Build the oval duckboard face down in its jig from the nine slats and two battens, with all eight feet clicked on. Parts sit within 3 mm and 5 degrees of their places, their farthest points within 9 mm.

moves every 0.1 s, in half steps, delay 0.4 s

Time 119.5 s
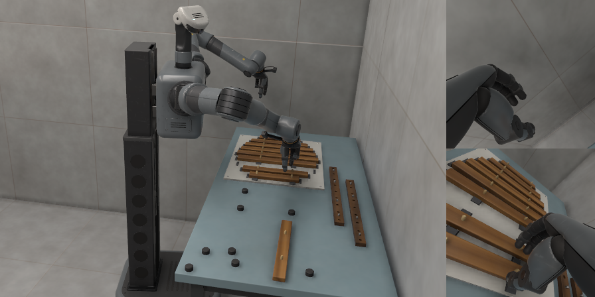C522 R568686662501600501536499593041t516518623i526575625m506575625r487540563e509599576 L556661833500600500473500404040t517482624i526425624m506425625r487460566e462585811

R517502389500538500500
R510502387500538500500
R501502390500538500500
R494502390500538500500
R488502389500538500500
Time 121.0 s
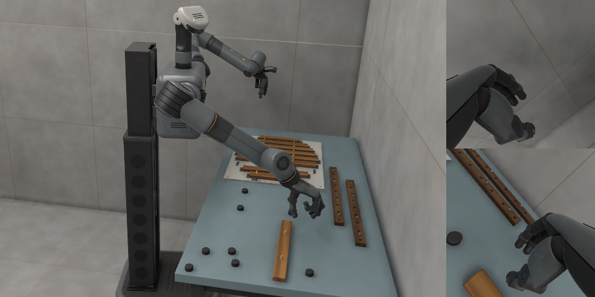C522 R568688574502600501599498512041t517518623i526575625m506575625r487540567e466595569 L556661833500600500473500404040t517482624i526425624m506425625r487460566e462585811

R468518461500514500500
R484520481500506500500
hold
hold
hold
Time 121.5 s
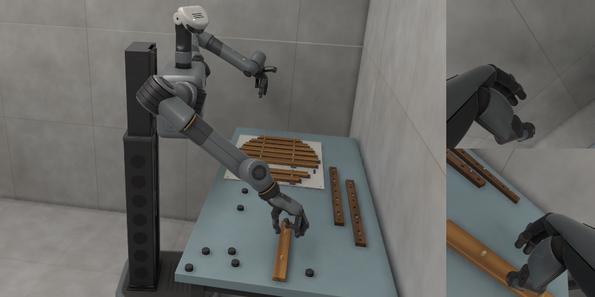C522 R554689552503600500599497485041t516518623i526575625m506575625r487540567e454593572 L556661833500600500473500404040t517482624i526425624m506425625r487460566e462585811

R500512500
R502524499
R502528499500502500500
R500526500t500502500i500497500m500497500
R500520500500500500500t500505500i500495500m500495500
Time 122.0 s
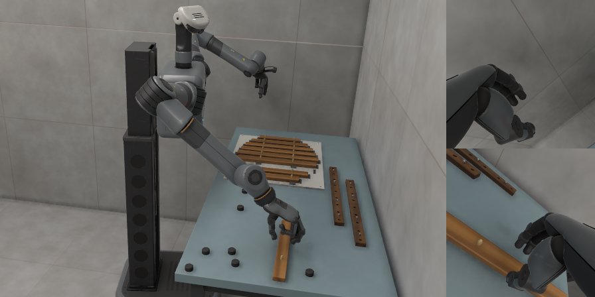C522 R551692549503600500598497481041t516518623i526575625m506575625r487540567e454594572 L556661833500600500473500404040t517482624i526425624m506425625r487460566e462585811

R500516500m500495500
Rt500504500i500495500m500495500
Ri500498500m500498499
Rt501514497i500494498m500493497r500500498
R498498501t502524494i499489497m500490496r500500497
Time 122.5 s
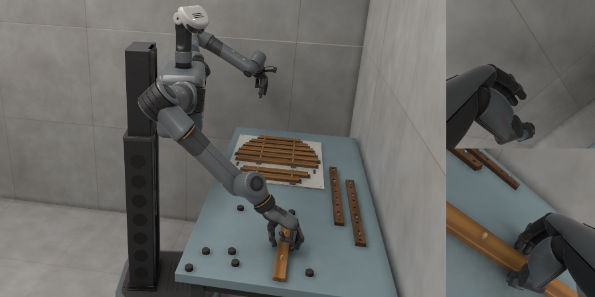C522 R551699549503600500598498480037t517520623i526573625m506573625r487540567e456598570 L556661833500600500473500404040t517482624i526425624m506425625r487460566e462585811

R499488502m500490496
R504474505i499489498m500489497r500500497
R521460523501496502500r500500497
R540454547502490501500t502520495i499490498m500490497
R555466570503486503500t502518496i499491498m500491497r500500497
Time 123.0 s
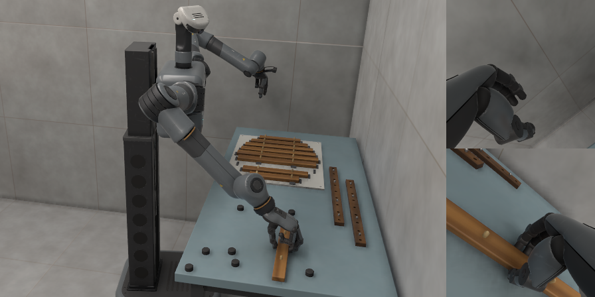C522 R551700549502600500598498480030t516523623i526569624m506570624r487540564e456598570 L556661833500600500473501404040t517482624i526425624m506425625r487460566e462585811

R562480580503484503500t502516496i499492498m500492497
R561488587505482503500t502515496i499493498r500501497
R558492590504482501500t502514497m500493498
R553492593502480499500t502513497i500494498m500494498r500501498
R549490594500478500500r500501498
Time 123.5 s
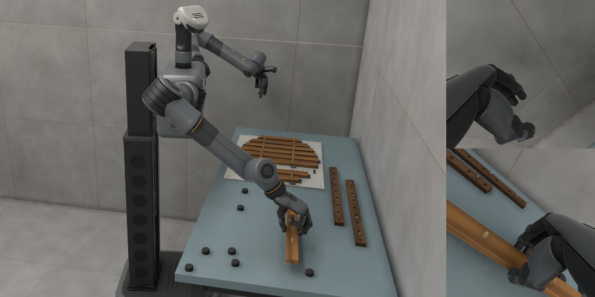C522 R560691560501600502599500488030t516523623i526569625m506569625r487540560e459594570 L556661833500600500473501404040t517482624i526425624m506425625r487460566e462585811

R544490598500476500500t502514497
R540492599499474498500t501515497i499493499m500493498r500501499
R534492601501472498500t501516497i499492499m500492498
R527492605501472498500t501516496
R521492604499470498500
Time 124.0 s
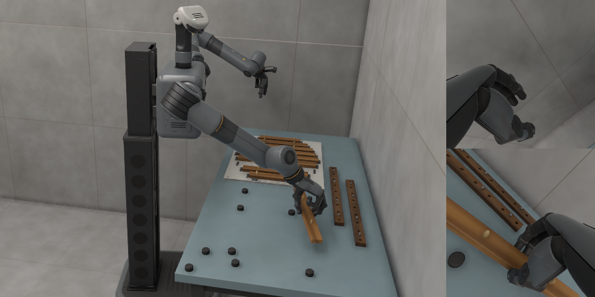C522 R575688586499600504600501507030t517523623i526569624m506569624r487542557e472596568 L556661833500600500473501404040t517482624i526425624m506425625r487460566e462585811

R515494606499468498500t501514497i499493498m500493497e552500508
R509494606502466499500t501513497
R504492605501466498500t501512498m500494498
R496494605499464498500i500494499
R488494607499462498500t501513497
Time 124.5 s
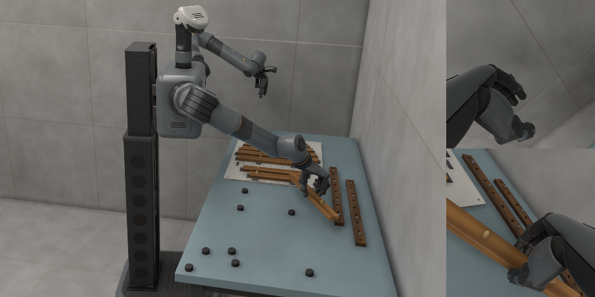C522 R582687614499600504594499534030t517523623i526570625m506569625r486543556e486598568 L556661833500600500473501404040t517482624i526425624m506425625r487460566e462585811

R481492605502462499500
R477492604502462499500
R473494605499460498500e553494527
R468496600499460498500e555492533
R461494598501462498500e551492536
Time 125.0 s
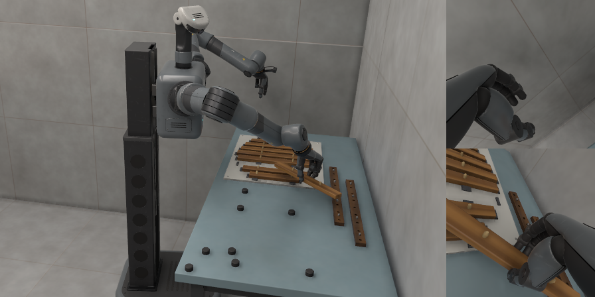C522 R581685643499600503577499564030t516523623i526570625m506570625r486543556e500599572 L556661833500600500473501404040t517482624i526425624m506425625r487460566e462585811

R457496599501460498500e552496537
R454498596500460500500
R451504593500460500500
R454522579501466498500
R461540563501472498500
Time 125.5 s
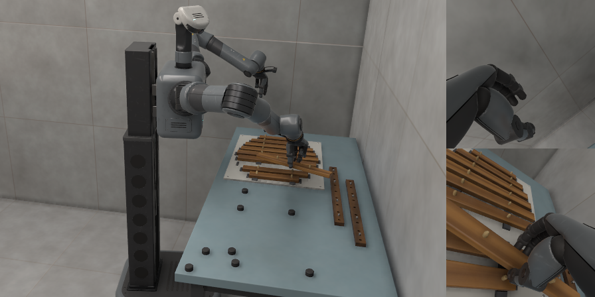C522 R572684671500600503548497588030t516523623i526570625m506570625r486543556e514597580 L556661833500600500473501404040t517482624i526425624m506425625r487460566e462585811

R477540536500484500500
R491530513501494502500
R499516502
hold
hold
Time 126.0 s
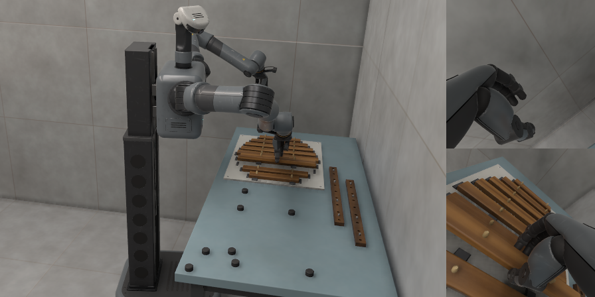C522 R560690692500600503518497598030t516523623i526570625m506570625r486543556e528600591 L556661833500600500473500404040t517482624i526425624m506425625r487460566e462585811

hold
hold
R500506500
R499514498
R499514498
R500512500
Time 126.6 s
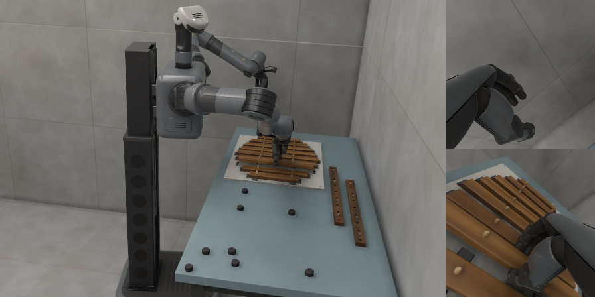C522 R560693693499600503516497599030t516523623i526570625m506570625r486543556e530603593 L556661833500600500473500404040t517482624i526425624m506425625r487460566e462585811

R498510501
R498508501t501509499i500495499m500495499
R500506500t500503500i500498500m500498500
R500506500t500499500i500501500m500501500
R500506500500500500500i500502500m500502500
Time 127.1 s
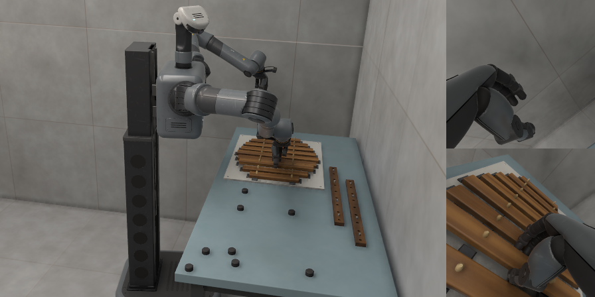C522 R560696693499600503517497599030t516523623i526570625m506570625r486543556e531605593 L556661833500600500473500404040t517482624i526425624m506425625r487460566e462585811

Rt500499500i500503500m500503500
R500506500t500498500i500503500m500505501
Rt500497500i500503500m500506501
Rt500496500m500507501
Ri500502500m500508501
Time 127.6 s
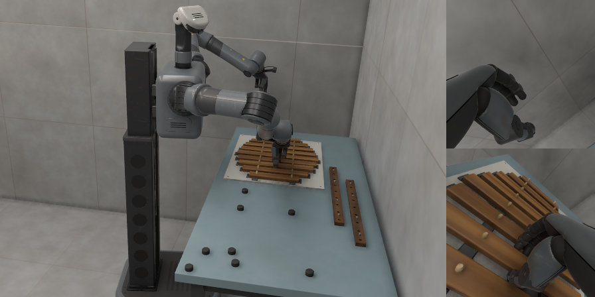C522 R560697693500600504517496599033t516521624i526570625m506569624r486543556e531607593 L556661833500600500473501404040t517482624i526425624m506425625r487460566e462585811

Rt500495499i500503500m500509501
R500500500m500510502
R500490500500500500500t500494500m500511502
R500478500t500493501i500503500m500510502e496480499
R498466501i500501500e493470498
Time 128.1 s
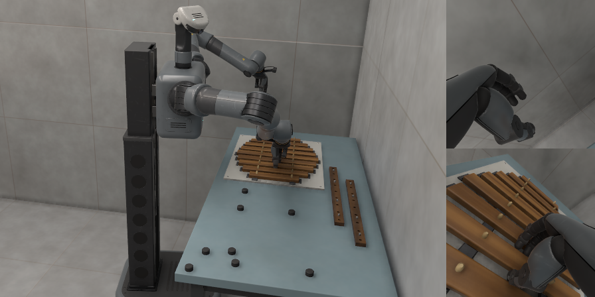C522 R560697693500600504517496599034t516521623i526573625m506570624r486543556e531607593 L556661833500600500473501404040t517482624i526425624m506425625r487460566e462585811

R498464501t500498500m500501500r500499502e494470500
R500472500t500503500i500499500m500496499r500499505e496478501
R499484498m500494499r500497506e495484497
Rt500503500r500498506
Rr500499505
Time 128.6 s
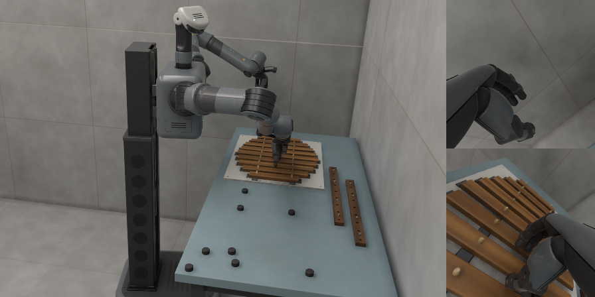C522 R560692693500600504517496599048t516515623i526576625m506581626r486543556e530603592 L556661833500600500473500404040t517482624i526425624m506425625r487460566e461585811

Rr500500504
Rt500501500
R500498500 L500498500
R501490502e500490500 L500490500e501494502
R500478500e500478500 L500478500e501480502
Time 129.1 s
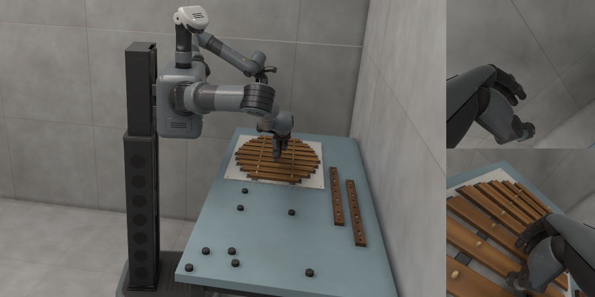C522 R560689693500600504517496599041t516518623i526575625m506575625r487540565e529600592 L556661833500600500473500404040t517482624i526425624m506425625r487460566e462585811

R500466500e500466500 L500466500e502466501
R500456500e499458498 L498458501e500460500
R500448500e498452499 L498448501e498456499
R500450500e498454499 L499450498e498456499
R500454500e498456499 L499454498e500458500
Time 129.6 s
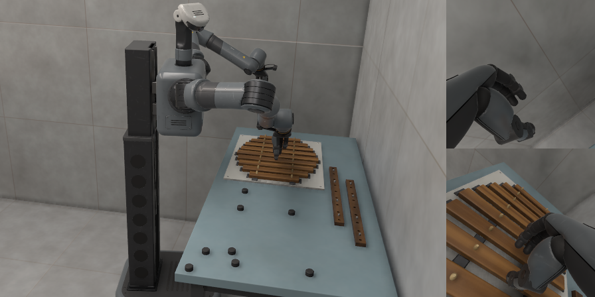C522 R560685693500600504517496599040t517518623i526575625m506575625r487540566e529597592 L556657833500600500473500404040t517482624i526425624m506425625r487460566e461583812

R500456500e500456500 L500458500e500458500
R500458500e500458500 L500458500e502458499
R500462500e500460500 L500462500e502460501
R500458500e500458500 L500458500e500458500
R500460500e500458500 L500460500e502458499
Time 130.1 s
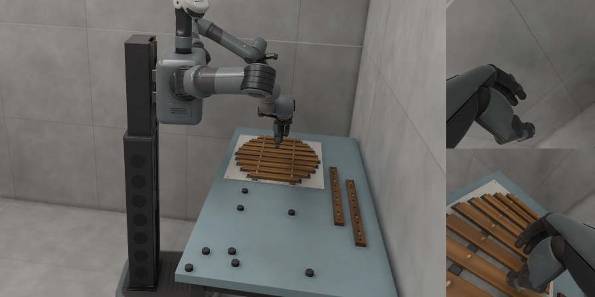C522 R560672693500600504517496599040t517518623i526575625m506575625r487540566e528585592 L556644833500600500473501404040t517482624i526425624m506425625r487460566e461571811

R500462500e500460500 L498462501e500460500
R498460501e500460500 L500458500e500462500
R500460500e500460500 L500458500e500462500
R500460500e500460500 L500460500e502460499
R500462500e500462500 L499462498e502460499
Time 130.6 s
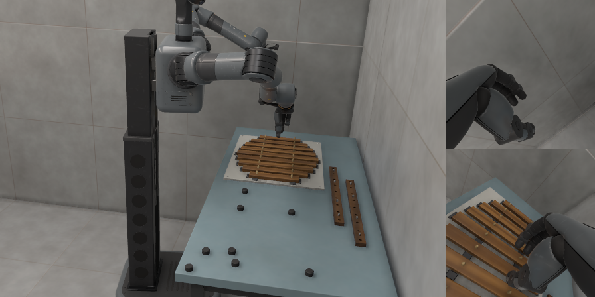C522 R560661693500600504517496599040t517518623i526575625m506575625r487540566e529573592 L556633833500600500473500404040t517482624i526425624m506425625r487460566e461559811

R500462500e500462500 L500462500e502462501
R500466500e502464499 L500466500e502462501
R500474500e502470501 L500474500e505462503
R499486498e502482499 L498488501e504478501
R500496500 L500496500
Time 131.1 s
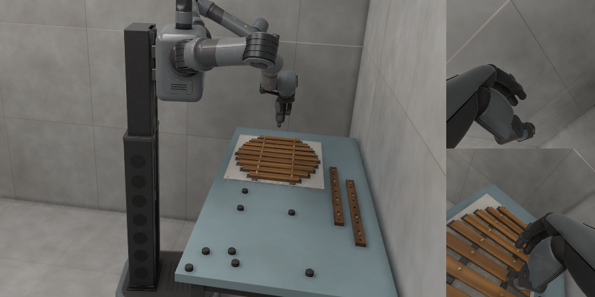C522 R560650693500600504517496599040t517518623i526575625m506575625r487540566e529562592 L556622833500600500473500404040t517482624i526425624m506425625r487460566e461549811

R500500500
hold
hold
hold
R510502491500506500500t500502500i500499500m500499500 L511504495500504500500
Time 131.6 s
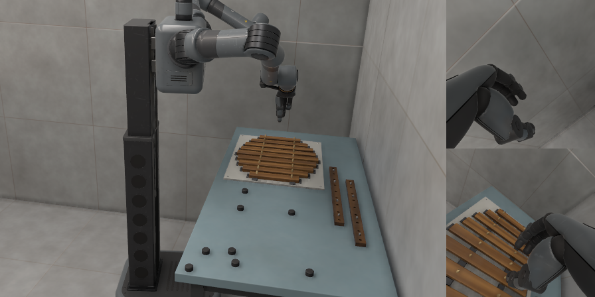C522 R560645693500600504517496599040t517518623i526575625m506575625r487540566e529556592 L556618833500600500473500404040t517482624i526425624m506425625r487460566e462541812

R525506478500514500500t501506499i500497499m500497499r500501498 L525512487500510500500
R545514460498526501500t500501500i500499500m500499500r500500501 L547526475498522501500
R562522445496536501500r500500501 L562542462498532501500
R572528432497542503500 L559558450500540500500
R573530428497546503500 L546572442500544500500
R572534424496548501500 L524582437500544500500
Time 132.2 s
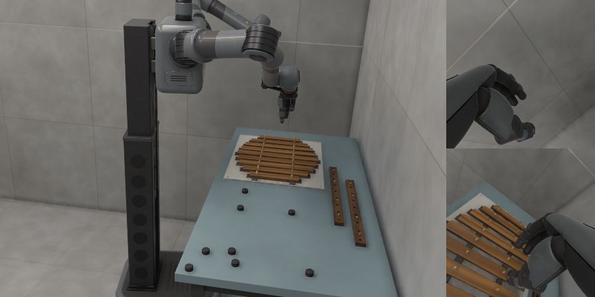C522 R564646690500600504524496597036t517522623i526574624m506573624r487540565e528557591 L560620831500600500468500405040t517482624i526425624m506425625r487460566e464543813

R568536425498546499500 L501586437499542498500
R565538422499546498500 L483588438499540498500
R565540420499546498500 L471586442499536498500
R562542418500546500500 L462580446498532501500
R559544421500544500500e495536497 L462570454498526501500
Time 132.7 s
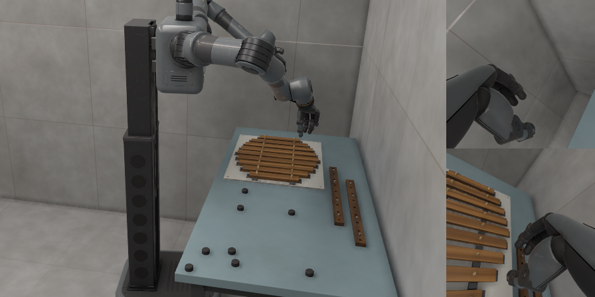C522 R583655671498600500561501579038t517520623i526574625m506574625r487540567e524565585 L572638816499600500434499425040t517482624i526425624m506425625r487460566e475550817

R557548420499544498500e496538499 L468552467499518498500
R554548419499544498500 L478530481500510500500
R552550417499544498500 L489512491498506501500
R550554418500542500500 L497504497
R548556418500542500500
